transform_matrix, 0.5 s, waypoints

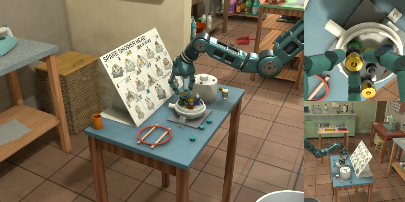R 608 -32 107, 0 0 -100, -98 21 0, 29, tips 0 -23 152, 19 11 152, -20 11 152. Base. Camera 480 1232 766, 18 -86 -48, -98 -19 -2
matrix: -0.210 -0.978 0.002 0.608 -0.978 0.210 -0.002 -0.032 0.001 -0.002 -1.000 0.107; gripper: 0.029; thumb: 0.000 -0.023 0.152; index: 0.019 0.011 0.152; middle: -0.020 0.011 0.152
base: 0.000 0.000 0.000

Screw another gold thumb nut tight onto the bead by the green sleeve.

matrix: -0.213 -0.977 0.001 0.608 -0.977 0.213 0.004 -0.031 -0.004 0.000 -1.000 0.106; gripper: 0.026; thumb: 0.000 -0.020 0.152; index: 0.018 0.010 0.152; middle: -0.017 0.010 0.152
